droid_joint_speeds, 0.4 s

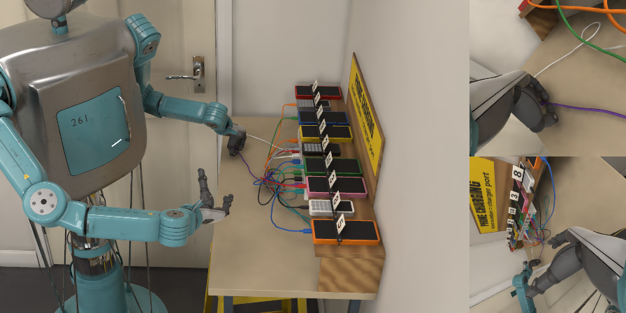R joints 55 7 -64 56 -60 63 -124, 433 124 201, -59 78 21, 35 48 -80, 96, tips 15 -12 123, 21 106 124, 4 106 125. L joints -28 11 27 118 -15 -87 88, 174 511 -4, 7 1 -100, 25 -97 0, 5, tips 18 -32 107, 18 -61 108, 6 -43 72. Torso joints 417. Base. Camera 1227 -711 1072, -54 62 -56, 75 66 0

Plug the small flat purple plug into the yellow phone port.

[0.00, 0.00, 0.00, 0.00, 0.00, 0.00, 0.00, 0.00, 0.000, 0.000, 0.000, 0.000, 0.000, 0.000, 0.000, 0.000, 0.000, -0.04, 0.08, -0.01, 0.09, 0.06, -0.10, 0.04, 0.93, 0.000, 0.000, 0.000, -0.002, 0.001, 0.000, 0.000, 0.000, 0.006, 0.001, 0.000, 0.000, 0.000]
